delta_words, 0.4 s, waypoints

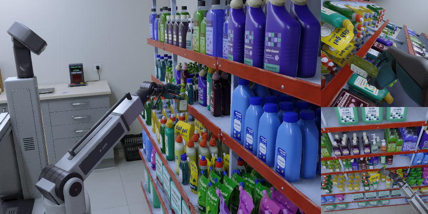R 89 418 1658, 92 35 18, -20 2 98, 32, tips 16 24 122, 22 72 123, 4 70 123, -12 66 120, -27 74 108. Base. Camera 832, -1 27 96, 100 4 0

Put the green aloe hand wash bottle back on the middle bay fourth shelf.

R right 60 up 30 near 10 tipaway 1 cw 1 close 15t499517496i499490498m500492497r499500500l500500500 B500500500
